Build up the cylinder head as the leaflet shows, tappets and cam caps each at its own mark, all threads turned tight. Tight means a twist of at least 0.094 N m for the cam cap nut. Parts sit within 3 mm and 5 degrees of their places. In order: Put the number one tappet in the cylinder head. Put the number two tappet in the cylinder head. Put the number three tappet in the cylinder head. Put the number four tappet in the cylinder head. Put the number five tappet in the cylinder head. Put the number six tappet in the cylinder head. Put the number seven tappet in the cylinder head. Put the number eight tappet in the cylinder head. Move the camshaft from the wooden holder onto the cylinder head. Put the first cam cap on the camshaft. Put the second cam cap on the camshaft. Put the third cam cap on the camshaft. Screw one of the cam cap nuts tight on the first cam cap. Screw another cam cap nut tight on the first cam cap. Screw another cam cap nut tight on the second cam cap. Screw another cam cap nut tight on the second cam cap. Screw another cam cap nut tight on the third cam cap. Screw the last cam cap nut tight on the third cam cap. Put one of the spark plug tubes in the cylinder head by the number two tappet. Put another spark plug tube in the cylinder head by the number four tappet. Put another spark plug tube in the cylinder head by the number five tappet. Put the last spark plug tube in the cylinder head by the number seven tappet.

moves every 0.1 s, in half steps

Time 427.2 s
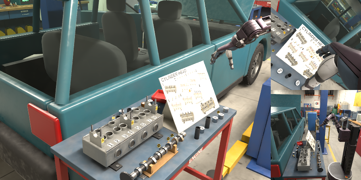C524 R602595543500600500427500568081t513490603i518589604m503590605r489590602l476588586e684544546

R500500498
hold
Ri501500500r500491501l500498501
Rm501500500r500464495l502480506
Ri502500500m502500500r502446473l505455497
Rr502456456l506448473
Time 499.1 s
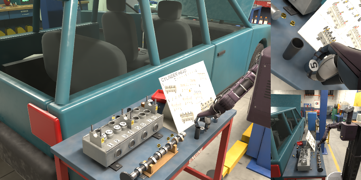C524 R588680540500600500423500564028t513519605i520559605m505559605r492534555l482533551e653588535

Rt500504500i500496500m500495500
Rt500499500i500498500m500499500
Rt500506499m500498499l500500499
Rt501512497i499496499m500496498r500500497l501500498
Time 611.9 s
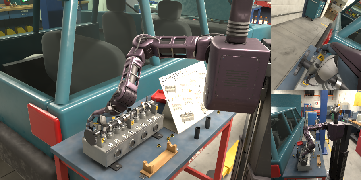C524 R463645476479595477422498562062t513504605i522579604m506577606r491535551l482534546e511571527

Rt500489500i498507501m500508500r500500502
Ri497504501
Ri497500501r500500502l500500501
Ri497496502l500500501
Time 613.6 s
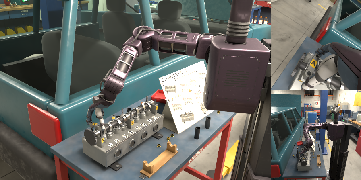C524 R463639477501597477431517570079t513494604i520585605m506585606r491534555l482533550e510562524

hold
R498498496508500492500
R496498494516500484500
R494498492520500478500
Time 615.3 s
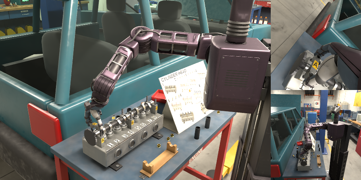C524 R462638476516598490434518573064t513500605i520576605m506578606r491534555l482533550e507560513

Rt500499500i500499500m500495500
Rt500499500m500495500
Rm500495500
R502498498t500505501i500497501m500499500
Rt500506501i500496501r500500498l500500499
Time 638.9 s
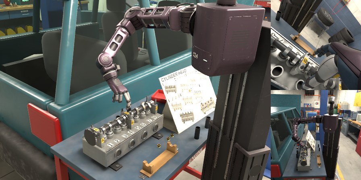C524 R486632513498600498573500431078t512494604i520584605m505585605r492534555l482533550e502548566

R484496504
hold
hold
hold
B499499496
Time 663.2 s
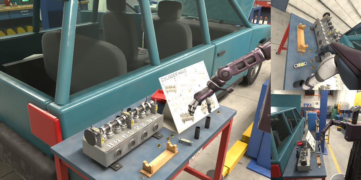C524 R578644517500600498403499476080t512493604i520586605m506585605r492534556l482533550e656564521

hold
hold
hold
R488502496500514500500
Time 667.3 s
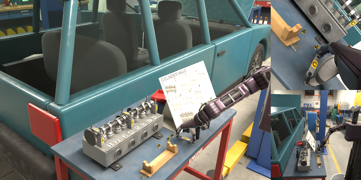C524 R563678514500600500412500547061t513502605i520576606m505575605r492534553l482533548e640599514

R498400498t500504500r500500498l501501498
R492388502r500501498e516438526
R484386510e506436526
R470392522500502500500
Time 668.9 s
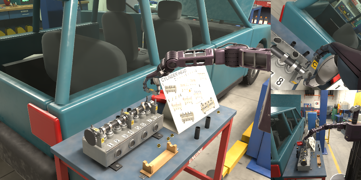C524 R522631546501600500424501565061t512501604i520575606m505575605r492534551l482534546e606576517

R496526504
hold
hold
hold
hold
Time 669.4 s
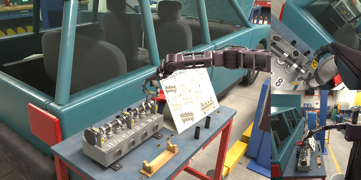C524 R522635547501600500423500564061t512501604i520575606m505575605r492534551l482534546e605578516

hold
R502500498500498502500
R504500498498494504500
R506500498496492506500
R504500498496494504500
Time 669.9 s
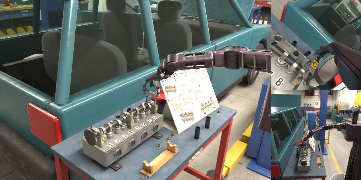C524 R522635547499600499422500562061t512501604i520575606m505575605r492534551l482534546e606579517

R502500498498496502500
hold
hold
hold
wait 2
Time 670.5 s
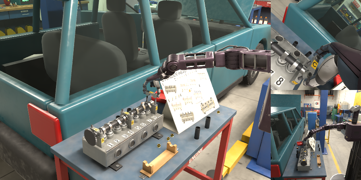C524 R523635547498600498421500561061t512501604i520575606m505575605r492534551l482534546e607579517

R502496496
hold
hold
R500498496
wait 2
R500508496
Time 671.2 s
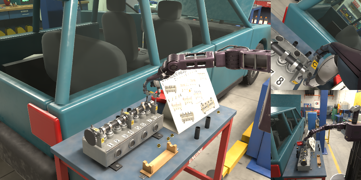C524 R523635547498600498421500561061t512501604i520575606m505575605r492534551l482534546e607579517

R500518496498498502500
R500526498
R500526498
R500526496
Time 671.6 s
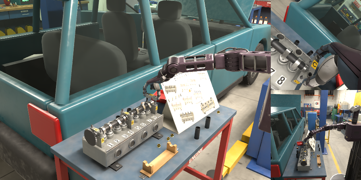C524 R523639547497600496420500560061t512501604i520575606m505575605r492534551l482534546e606581516

R500526496
R500526496
R500524496
R500514498
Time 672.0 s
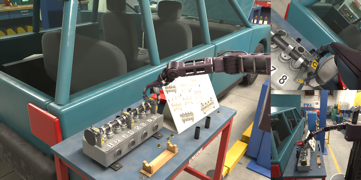C524 R523644547497600496420500560061t512501604i520575606m505575605r492534551l482534546e605584515

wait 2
R500500496
hold
Rt500503500i500498500m500499500
Rt501500500i500500501m500499500
Rt500498500i500502500m500502500
Rt500496500i500504500m500505500
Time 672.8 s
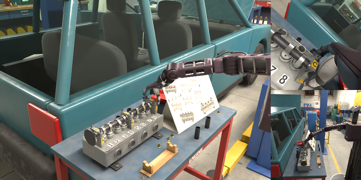C524 R523646547497600497420500560064t512500604i520576606m505576605r492534551l482534546e605585515

Rt500492500i500508500m500510500r500500501l500500501
Rt500495500i500507500m500508500r500500502
Rr500499502
Rr500499502l500500501
Rr500500502l500500501
Rr500500502l500500501
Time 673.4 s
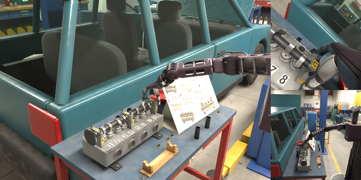C524 R523646547497600496420500560078t512494604i520584606m505584605r492534554l482534548e605585515

Rl500500501
hold
R500488498
R500474498l500499501
R500462498
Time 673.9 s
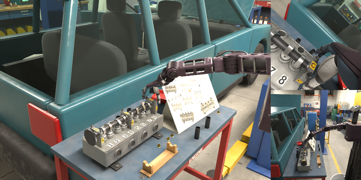C524 R522643547497600497420500560078t512494604i520584606m505584605r492534555l482533549e605584515

R502460496
R502468496
R500482496
hold
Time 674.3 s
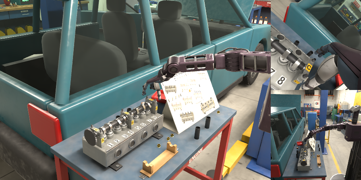C524 R523638547497600497420500560078t512494604i520584606m505584605r492534555l482533550e607581517

hold
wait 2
Ri498501499m500495500
Rt500498500i496503499m499476494
Rt500497499i494504498m499458476
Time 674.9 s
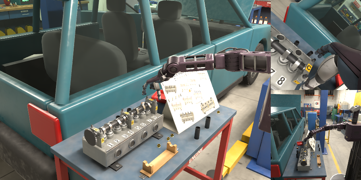C524 R523638547497600497420500560075t512494604i519585605m505576605r492534555l482533550e607581517

Rt500496499i494504499m500460464
Rm501477467
hold
Rt501499500m500498493
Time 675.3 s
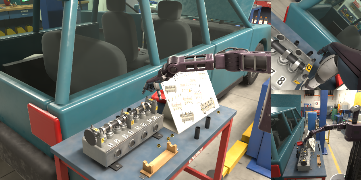C524 R523638547497600497420500560061t512490603i513589604m505537569r492534555l482533550e607581517

Rm500500495
hold
R502496494t500505501i500494501
R504482484502492500500t500510499i500486495
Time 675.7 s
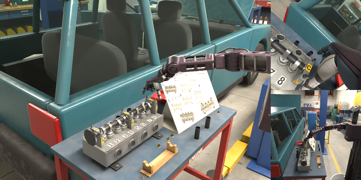C524 R523638547497600496420500560060t513490603i513587604m505537562r492534555l482533550e607581517

R507468466502478500500t500511496i500485490
R513476434504456500500t500513490i500487487e540484517
R520494402504436498500t500512488i501491491e546492515
R524512386504424498500t500512490i501490496e544502511
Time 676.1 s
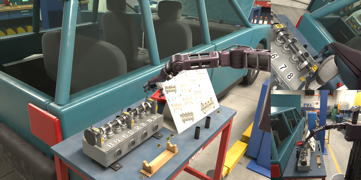C524 R525634536498600498408499539034t513507596i513568592m505537562r492534555l482533550e613579519

R524518386502420498500t500511495i501490499e532508507
R522530394502418498500t501509498i501495500e516510502
R520540406502422498500t501504500i501496500e506520496
R515560422502442500500i500498500e498532490
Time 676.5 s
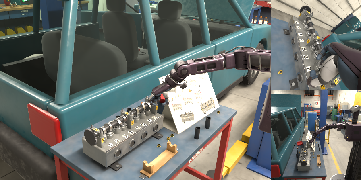C524 R529639517499600500401499488018t514518591i514560591m505537562r492534555l482533550e617581520

R513582434500462500500
R509600454500482500500t500502500
R506612472t499501499i500498499
R502616488t500502499i501497499m500500498r500500498l501500499
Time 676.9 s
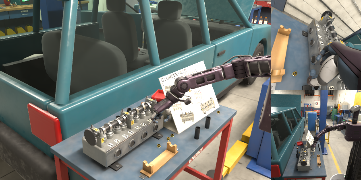C524 R531657508499600500404499471016t514519591i514558591m505537562r492534555l482533550e615590516

R502616494i500499500m500499500r499500500l501500500
R500600496i500501501m500500501r500500501
R500576498r500500501l500500501
R500542498
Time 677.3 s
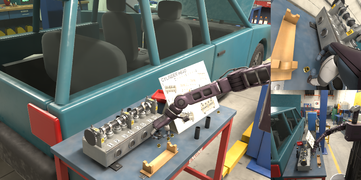C524 R531675507499600500404499471014t514520590i514557591m505536562r492533555l482533550e611602509

hold
Rt500500501
hold
hold
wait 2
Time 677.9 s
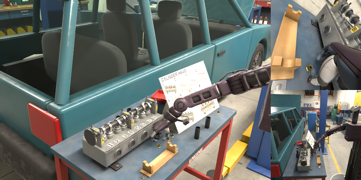C524 R532679507499600500404499471015t514520591i514558592m505537563r492533555l482533550e611603508

R498498500
hold
hold
hold
R498516500500502498500
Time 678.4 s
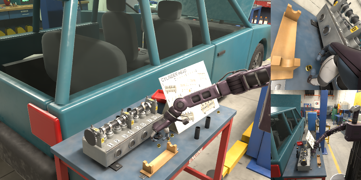C524 R531679508499600500404499471015t514520591i514558592m505537563r492533555l482533550e611603508

R496532502
R498544502
R500540500
R500526498
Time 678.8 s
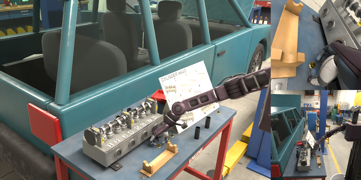C524 R531686508500600500404500472015t514520591i514558592m505537563r492533555l482533550e607607503

hold
hold
hold
Ri499501500
Rt500505499i500495500
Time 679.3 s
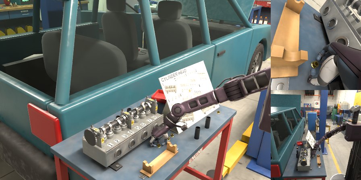C524 R531687508500600500404500472015t514520591i514558591m505537563r492533555l482533550e607608502

hold
hold
Rt501503500i501495500
Ri501495500
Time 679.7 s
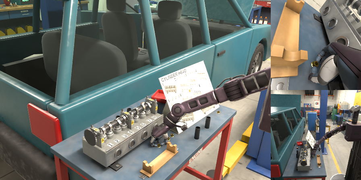C524 R531687508500600500404500472006t514526590i515552591m505537563r492533555l482533550e607608502

hold
Rt500502500i500495500
Rt500500499i500499500
R500494498t500502499i500498499m500500497r500500498l500500498
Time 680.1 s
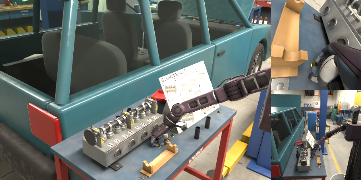C524 R531687508500600500404500472005t515526590i515549592m505537562r492533555l482533550e607608502

R500470498e510476526
R500438498t500504499i500497499r500500497
R500406498m500500497l501500498
R500386498r500500498
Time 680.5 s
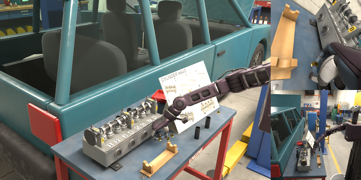C524 R531674508500600500404500472004t514527590i515549592m505537559r492533552l482533547e610601509

R496376498i501496498m500500497r500500498l500500498
R490378496m500500498
R472382498500504498500r500501498l500501499e496436524
R454390497500510498500e474440514
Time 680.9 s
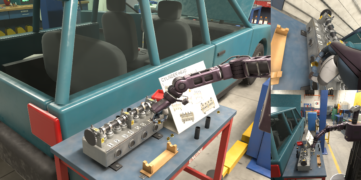C524 R528652509500600501404501473004t514527590i516548592m505537556r492534550l482533546e613589516

R426406499500530500500
R408426497500552500500
R392448498500564500500
R388464498500562500500
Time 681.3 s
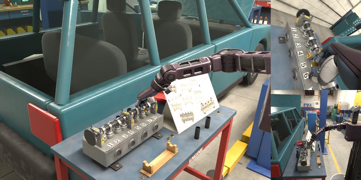C524 R510639509501600500400501505004t514527590i516548592m505537556r492534550l482534546e601581514

R398478498500552500500
R420486499502538502500
R456492499502522502500
R484496498
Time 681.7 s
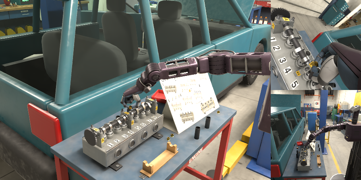C524 R497636509501600500404501527004t514527590i516548592m505537556r492534550l482534546e586580504

hold
hold
hold
hold
hold
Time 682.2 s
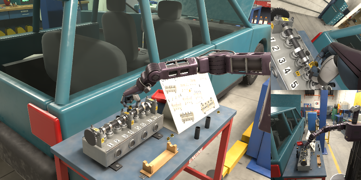C524 R497636509500600500404500528004t514527590i516548592m505537556r492534550l482534546e585580504

R500502496
hold
hold
hold
B500501500
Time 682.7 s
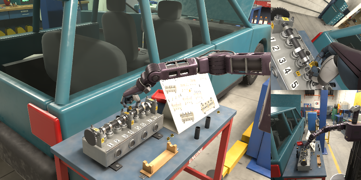C524 R497637509500600500404500527004t514527590i516548592m505537556r492534550l482534546e585580504

B500508500
B499521500
B499537500
B498550500
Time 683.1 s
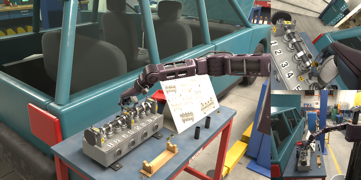C524 R493637503500600500404500527004t514527590i516548592m505537556r492534550l482534546e580580498

B498559500
B497562501
B498560501
B498554500
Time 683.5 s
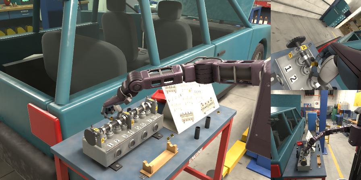C524 R476636482501600501404500527004t514527590i516548592m505537556r492534550l482534546e565580478

B499543500
B499529500
B499514500
hold
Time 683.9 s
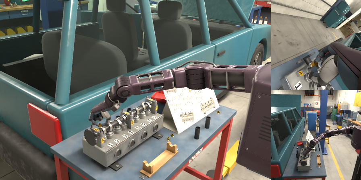C524 R467637471501600501404501527004t514527590i516548592m505537556r492534550l482534546e557580468

hold
hold
hold
hold
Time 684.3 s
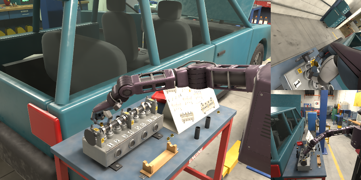C524 R469637473500600500404500527004t514527590i516548592m505537556r492534550l482534546e557580468

hold
hold
hold
R500508500
